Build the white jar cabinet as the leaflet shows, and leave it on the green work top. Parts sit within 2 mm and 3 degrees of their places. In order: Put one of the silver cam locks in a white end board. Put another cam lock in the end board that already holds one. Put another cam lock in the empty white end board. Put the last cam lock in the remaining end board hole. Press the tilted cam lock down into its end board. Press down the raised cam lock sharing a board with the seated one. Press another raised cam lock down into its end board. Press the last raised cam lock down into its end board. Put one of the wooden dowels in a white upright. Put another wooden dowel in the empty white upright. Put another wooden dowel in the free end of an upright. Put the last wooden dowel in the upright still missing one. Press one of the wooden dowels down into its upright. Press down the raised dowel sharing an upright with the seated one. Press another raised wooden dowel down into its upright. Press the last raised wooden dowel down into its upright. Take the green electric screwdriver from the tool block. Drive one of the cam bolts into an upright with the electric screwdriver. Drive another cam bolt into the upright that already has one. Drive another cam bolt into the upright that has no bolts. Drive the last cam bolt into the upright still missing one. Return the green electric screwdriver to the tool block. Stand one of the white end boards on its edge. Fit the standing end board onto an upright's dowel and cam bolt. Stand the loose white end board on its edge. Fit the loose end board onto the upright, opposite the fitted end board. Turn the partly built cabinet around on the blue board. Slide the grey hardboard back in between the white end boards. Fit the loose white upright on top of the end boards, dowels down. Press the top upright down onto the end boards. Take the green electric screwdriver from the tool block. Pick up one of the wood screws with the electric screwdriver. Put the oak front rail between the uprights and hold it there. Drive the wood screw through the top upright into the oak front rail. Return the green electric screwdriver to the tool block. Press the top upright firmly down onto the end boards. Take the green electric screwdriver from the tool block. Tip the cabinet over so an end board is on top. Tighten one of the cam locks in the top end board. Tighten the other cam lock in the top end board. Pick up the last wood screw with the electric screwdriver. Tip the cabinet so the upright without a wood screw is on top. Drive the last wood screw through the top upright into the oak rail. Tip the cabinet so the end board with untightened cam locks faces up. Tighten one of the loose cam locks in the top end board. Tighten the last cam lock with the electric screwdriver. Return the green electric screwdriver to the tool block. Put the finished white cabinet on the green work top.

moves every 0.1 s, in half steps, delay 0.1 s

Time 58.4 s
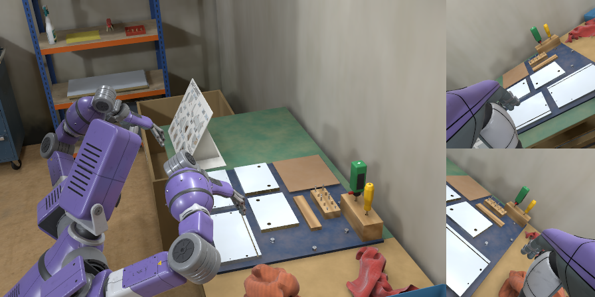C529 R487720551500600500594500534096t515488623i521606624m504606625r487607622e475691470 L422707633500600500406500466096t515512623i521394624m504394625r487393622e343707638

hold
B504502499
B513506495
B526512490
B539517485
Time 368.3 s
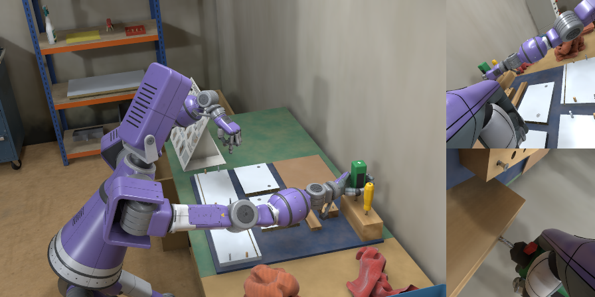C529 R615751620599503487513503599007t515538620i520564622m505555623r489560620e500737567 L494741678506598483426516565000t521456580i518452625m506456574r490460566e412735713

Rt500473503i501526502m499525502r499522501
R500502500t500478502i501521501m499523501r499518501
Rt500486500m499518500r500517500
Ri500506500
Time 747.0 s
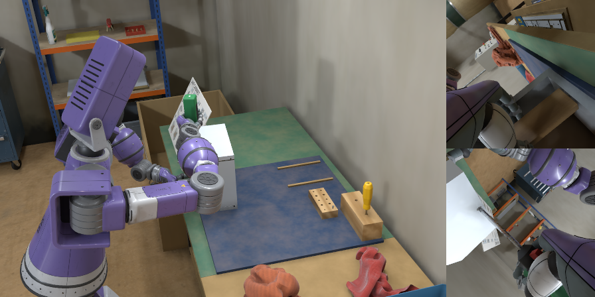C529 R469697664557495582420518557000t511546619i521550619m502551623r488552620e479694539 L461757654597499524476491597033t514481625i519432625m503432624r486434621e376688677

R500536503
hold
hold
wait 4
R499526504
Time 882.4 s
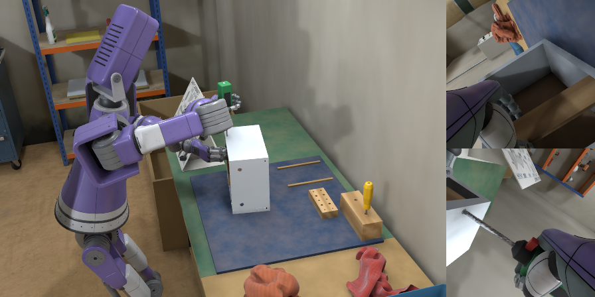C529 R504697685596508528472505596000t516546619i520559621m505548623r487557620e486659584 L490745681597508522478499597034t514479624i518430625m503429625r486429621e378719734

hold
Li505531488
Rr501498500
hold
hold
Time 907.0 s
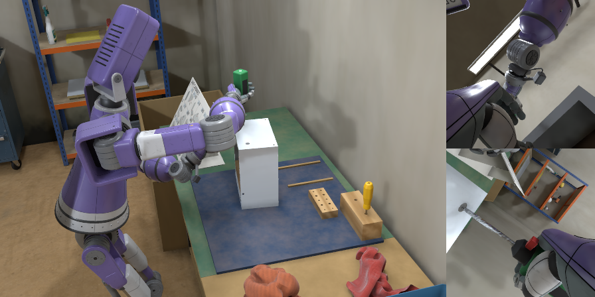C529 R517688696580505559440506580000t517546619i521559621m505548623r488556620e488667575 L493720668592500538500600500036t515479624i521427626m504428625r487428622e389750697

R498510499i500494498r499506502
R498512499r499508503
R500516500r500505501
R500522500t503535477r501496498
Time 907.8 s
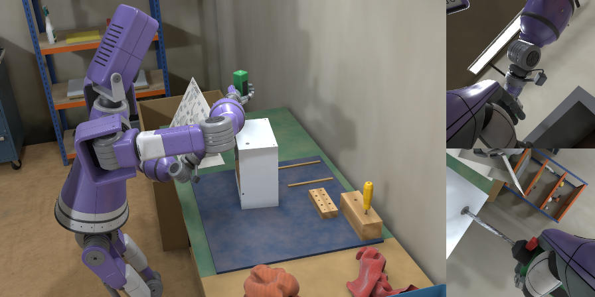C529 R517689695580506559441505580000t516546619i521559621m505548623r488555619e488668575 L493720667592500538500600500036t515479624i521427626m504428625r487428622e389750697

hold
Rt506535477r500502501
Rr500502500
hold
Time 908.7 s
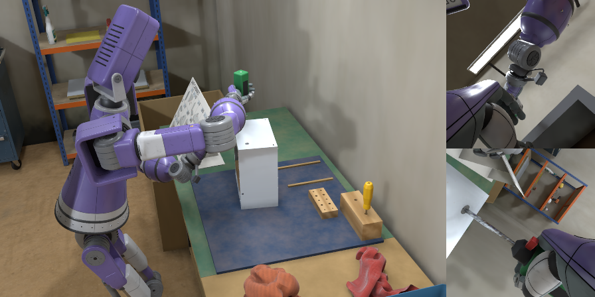C529 R518689696580506560440506580000t517546619i521559621m505548623r488555619e488668575 L493720668592500538500600500036t515479624i521427626m504428625r487428622e389750697

R498480499
R498486499r500496499
hold
Rm501489495r500497499
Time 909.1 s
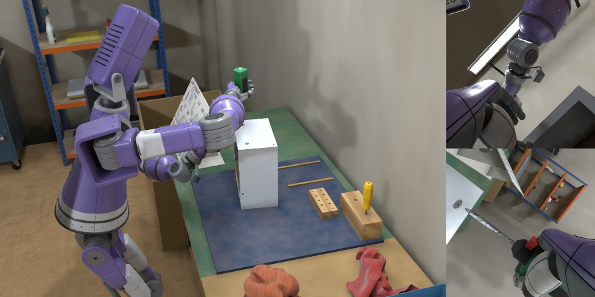C529 R517685695580505559440506580000t517546619i520559621m504547622r488559621e488665575 L493720668592500538500600500036t515479624i521427626m504428625r487428622e389750697

Rr500504501
Rr500506502
Rt504535477i500495499m500488494r500502501
R504490495499502502500r500496499 L500502503500504500500t500502501i500498500m500498500r500497500
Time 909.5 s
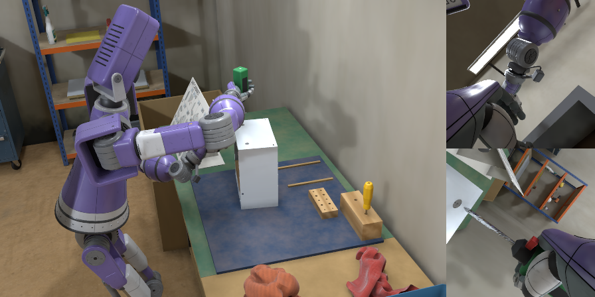C529 R517685695580505559440506580000t518546619i520559621m505548623r488559621e488665575 L493720668592500538500600500036t515479624i521427626m504428625r487428622e389750697

R510474488499504502500 L502504507500512500500
R525466466500508500500r500500499 L507502514500518500500t500502500
R544478440500514500500i500494499r500506502e492470457 L517502517500518500500
R560488417499518502500 L533502517500514500500
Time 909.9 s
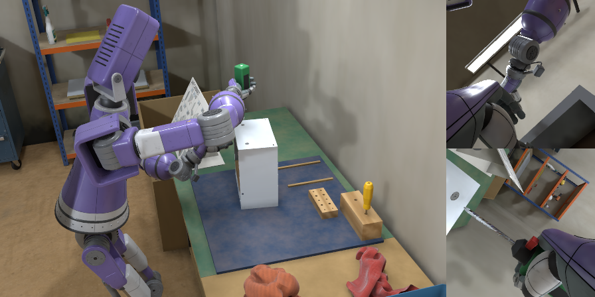C529 R520681692582505557443506582000t518546619i520560621m505548623r488556620e487661572 L494721669595500532500600500040t515481625i521425626m504426625r487425622e389748701

R565494411499520502500t503535477r500497499 L545502514
R566494410500520500500 L551502513
R565494411500520500500 L552500512
R564492413499520502500i500493498r500501500 L545500511
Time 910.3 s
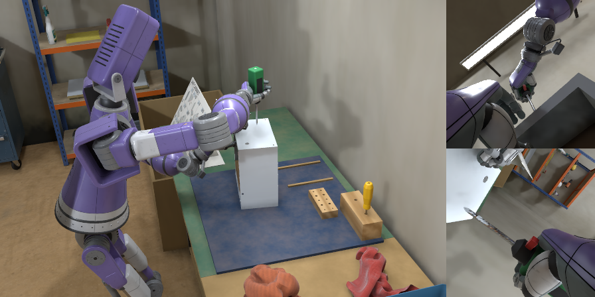C529 R531680676588505547453506588000t518546619i521560622m505548623r488559621e485659560 L501721672597500526500600500040t515481624i521425626m504426625r487425622e395746705

R565492411499522502500r500504502 L538500510
R565492411500522500500 L525500508t500495500i500507499m500505500r500505500
R565492411500520500500r500499500 L512500502
R558492420500518500500r500499499e485492467 L503502500t500495500i500507500m500505500r500505500
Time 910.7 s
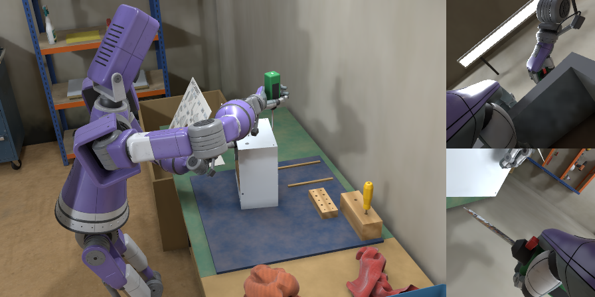C529 R547678655595504531468506595000t517546619i521560621m505548623r488559621e482658549 L510721674597500526500600500039t515480624i521427626m504427625r487426622e401746704

R546494437499516502500e488490477 Lt500496500i500504500m500505500r500505500
R529498462499510502500e493494489 Lt500496500i500504500m500505500r500505500
R513496485t502535477r500499500e497498495 Lt500496500i500506500m500505500r500505500
Rr501497499e498496499 Lt500496500m500506500r500505500
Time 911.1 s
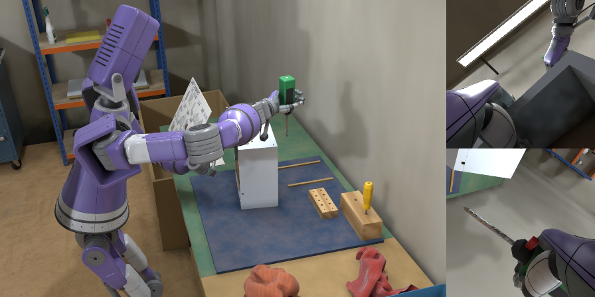C529 R557677641598504521478506597000t517546619i521560621m505548623r488558620e480658543 L511721674597500526500600500025t515474624i521434625m504434626r487433622e401746704

Lt500496500i500505500m500506500r500505500
Rr500501500 Lt500496500i500506500m500506500r500505500
Lt500496500i500506500m500506500r500505500
L499500502t500501500i500506500m500506500r500505500
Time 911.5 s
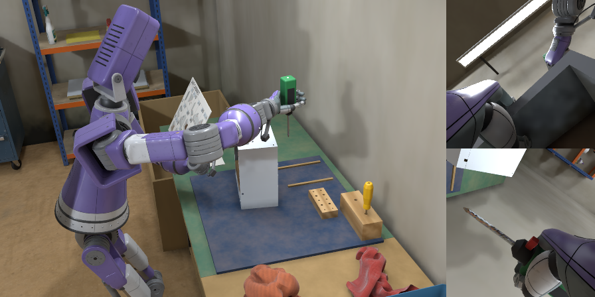C529 R557677641598504521479507598000t517546619i521560621m505548623r488556620e480658543 L511721674597500526500600500015t515470624i521441626m504441626r487439622e401746704

R499500504r500499500 L499500504t501488497i500507497m500504498r500508500 B500498500
R498500509r500497499 L498502512t504468487i499517492m501508495 B500495501
R497500513 L497502516t507452473i498525486m501513492r501508497 B500491501
R495500519r500501501 L496502520500502500500t507451470i498527485m501514492r502511495 B500489501
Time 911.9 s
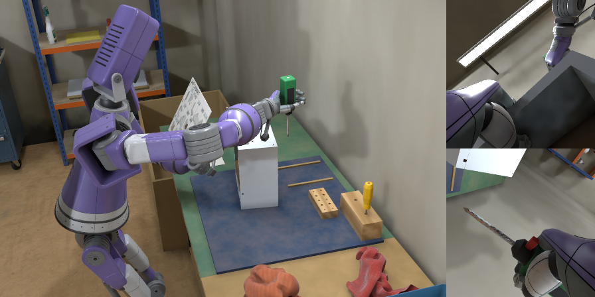C529 R557677641598504521479507598000t517546619i521560621m505548623r488557620e480658543 L511721674597500526500600500011t515469624i521444625m504443626r487444623e401746703

R494498523i500493498r500504502 L494500523t507451470i498529484m501516492 B500487502
R494498523 L492500525 B501486502
R494498523500502500500 L495500525 B501486502
R493500520 L495500525497500500500 B500487501
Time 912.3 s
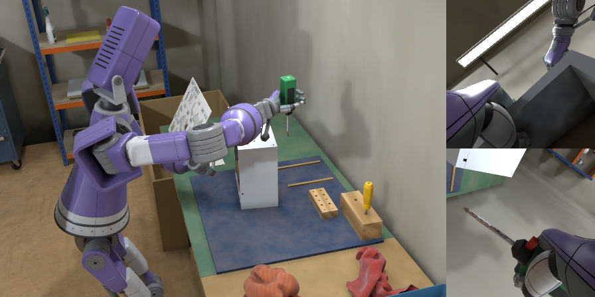C529 R557677641598504521478507597000t517546619i521559621m505548623r488559621e483657542 L511721674597500525500600501009t515468624i521444625m504443625r487444623e400744702

R495500519r500498499 L496500520 B500489501
R496500515 L496500515 B500492501
R498498509 B500495501
hold
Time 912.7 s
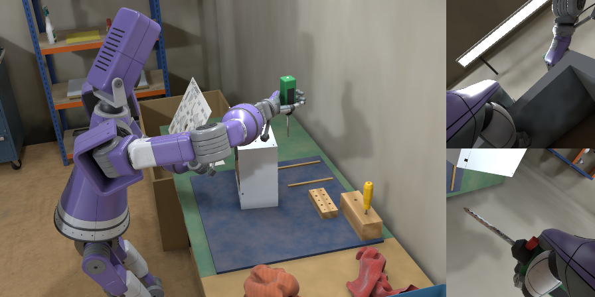C529 R557677640598504521479507598000t517546619i521559621m505548623r488558621e485656541 L511721674597500526500600501009t515468624i521444625m504443625r487444623e399743701

L499500502
hold
hold
hold
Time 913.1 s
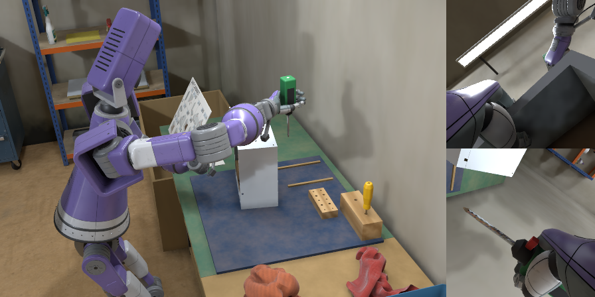C529 R557677641598504521479507598000t517546619i521559621m505548623r488557620e485656541 L511721674597500526500600501009t515468624i521444625m504443625r487444623e399743700

R500496500 L500498500500500500500
L500496500
R497494500e501498498 Le502512504
Re505500497 Le502522504
Re505502497 L500496500e503530505
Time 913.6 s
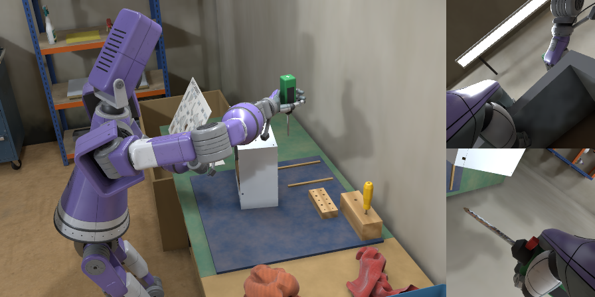C529 R557677641598504521479507597000t517546619i521559621m505548623r488557620e485656541 L511721674597500526499600501009t515468624i521444625m504444625r487444622e399743701

Re503498497 Le505532504
Re501502498 Le506538505
Re500502497 Le507544504
Re498504499 Le509548505
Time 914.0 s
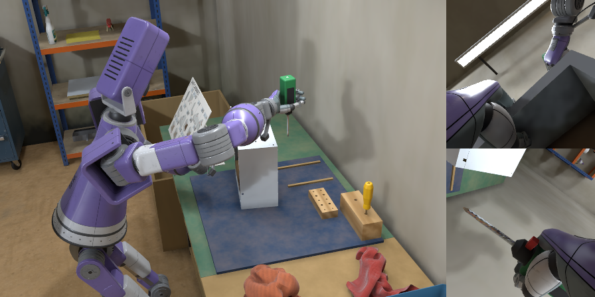C529 R557676641598504521479507598000t517546619i521559621m505548623r488557620e486657540 L511721674597501526499600501009t515468624i521444625m504444625r487444622e400750702

Re494504500 Le510550503
Re493506502 Le512550502
R500496500e492506504 Lt507451470i499528485r502511495e513548500
R500498500e489506504 Le514548499
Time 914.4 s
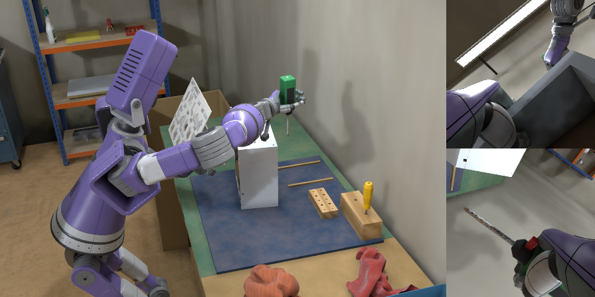C529 R557676641598504521479507597000t517546619i521559621m505548623r488557620e486659540 L511721674597501525499600501009t515468624i521444625m504444625r487444622e402760703

Re488508505 L500498500e516548500
R500500500e486508507 Le518546500
Re486506507 Le518540500
Re488504505 L500500500e516532500
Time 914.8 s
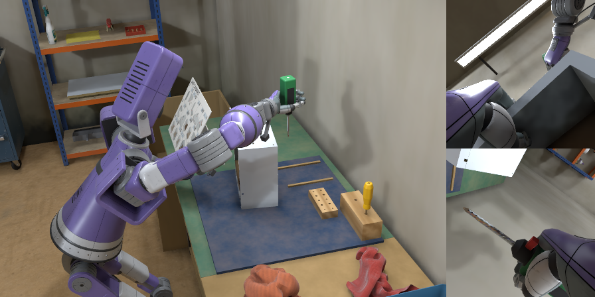C529 R557677640598504521479507597000t517546619i521559621m505548623r488557620e484662540 L511721674597500525499600501009t515468624i520444625m504444625r487444622e405770703

R500500500t501535477e491504505 Le513526500
Re492504504 Le510520501
R500502500
Re496500502 Le504508498
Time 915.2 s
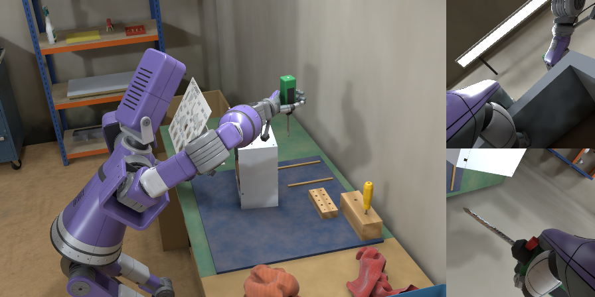C529 R557676640598504521479507598000t517546619i521559621m505548623r488557620e482663541 L511721674597500525499600501009t515468624i520444625m504444625r487444622e408775703

hold
hold
hold
hold
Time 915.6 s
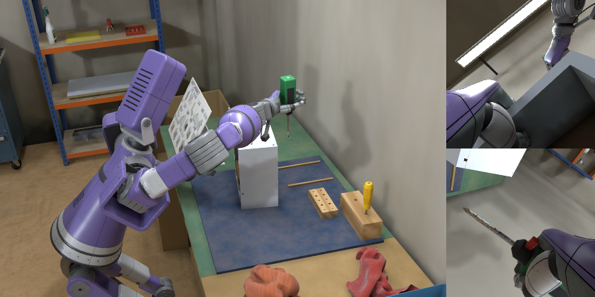C529 R557676641598503521479507598000t516546619i521559621m505548623r488557620e481663541 L511721674597500525500600501009t515468624i520444625m504444625r487444622e408776703

R519516493500504500500
R542532488500508500500e531542497
R565550479500514503500e543562499 Lt506451470m501514492r502512494
R577558473500516503500e542562506
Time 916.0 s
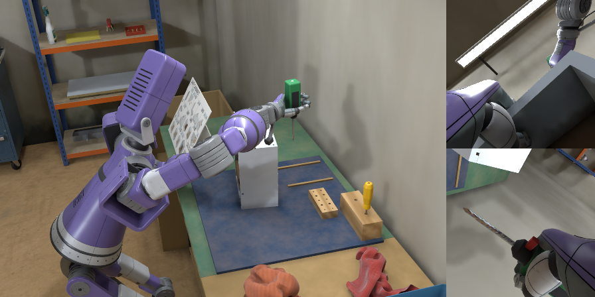C529 R563681639598503517483507598000t516546619i521559621m505548623r488557620e484667541 L511721674597500525500600501009t515468624i520444625m504444625r487444622e408776703

R581562472500518500500e535554514
R582562474500518500500
R584566474499518502500
R583562473500518500500
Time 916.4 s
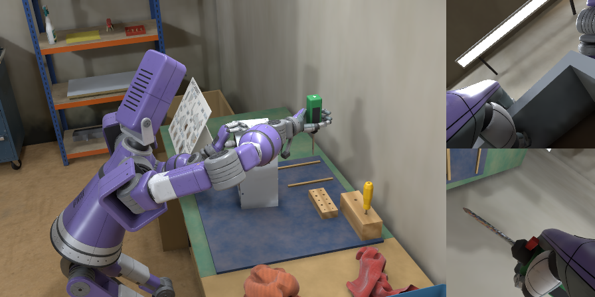C529 R581694632600504504496507600000t516546619i521559621m505548623r488557620e493679544 L511721674597500525499600501009t515468624i520444625m503444625r487444622e408776703

R580562473500516500500
R583564473502518501500
R584562474502518501500
R582562474500516500500
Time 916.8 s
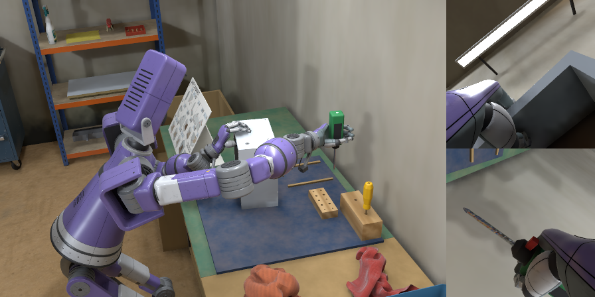C529 R596706627600504493507507600000t516546619i521559621m505548623r488557620e499691550 L511721674597500525499600501009t515468624i520444625m503444625r487444622e408776703

R575566476500514500500
R566574480500514500500
R543576486
R522574492500504500500
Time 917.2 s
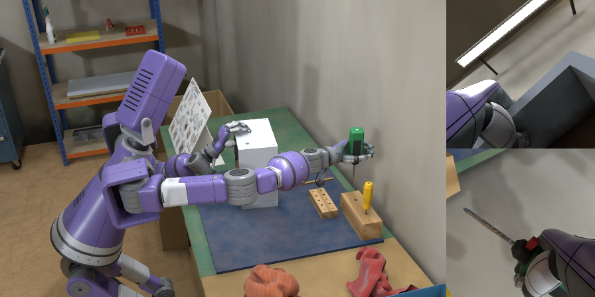C529 R612720621598504482518507598000t516546619i521559621m505548623r488557620e502705561 L511721674597500525499600501009t515468624i520444625m503444625r487444622e408776703

R507556498
R502542501
R500520500
hold
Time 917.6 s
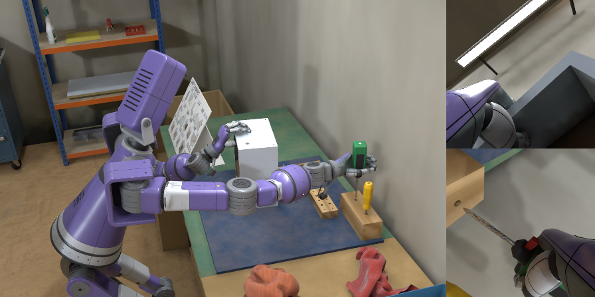C529 R615734620598504480520507598000t516546619i521559621m505548623r488557620e503717565 L511721674597500525499600501009t515468624i520444625m503444625r487444622e408776703

hold
hold
R499506502
R499514502
R499520502
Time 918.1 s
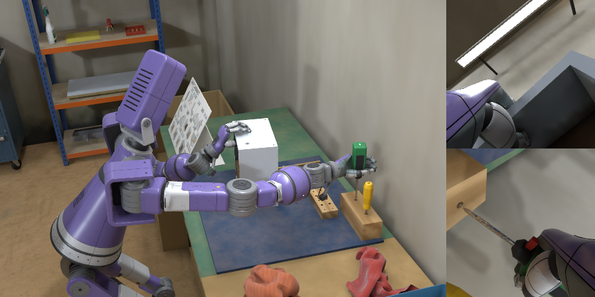C529 R615734620598504480520507598000t516546619i521559621m505548623r488557620e502718566 L511721674597500525500600501009t515468624i520444625m503444625r487444622e408776704

R500520500
R500514500
hold
Rm500489495
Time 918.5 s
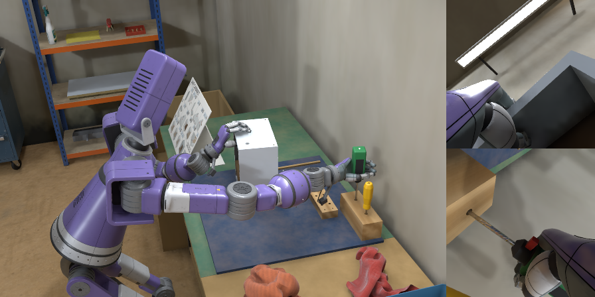C529 R615738620598504480520507598000t516546619i521559621m505548623r488557620e502722566 L511721674597500525500600501009t515468624i520444625m503444625r487444622e408776704

hold
R499502502
R499518502
R502538501e496526515
R500550500e493536518
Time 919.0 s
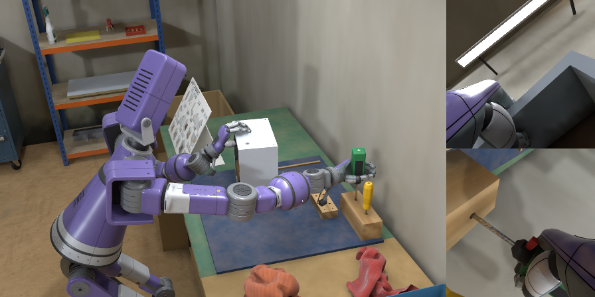C529 R615741620598504480520507598000t516546619i521559621m505548623r488557620e502723567 L511721674597500525500600501009t515468624i520444625m503444625r487444622e408776703

R500546500e492538519
R499538502e490532518
R500528500t501527484i499495498m500491496e493524515
R500514500t500510496i500498500m500497499e496512507
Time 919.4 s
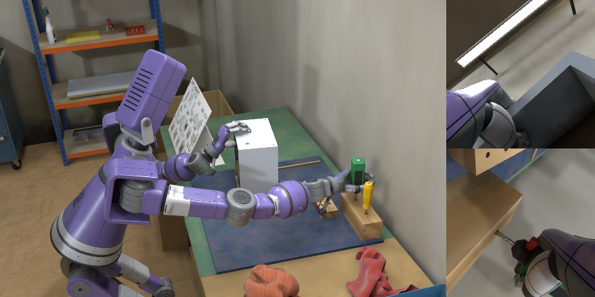C529 R615750620598504480520507598000t516546619i521559621m505548623r488557620e500730570 L511721674597500525499600501009t515468624i520444625m503444625r487444622e408776703

Rt500499500i500501500m500501500r500501500
Ri501502501m501502500r500502500
Rt500500499i500502500m501502500r500503500 Lt506451470i499527486r502512494
R500498500t500501499i500502500m500502500r500503500
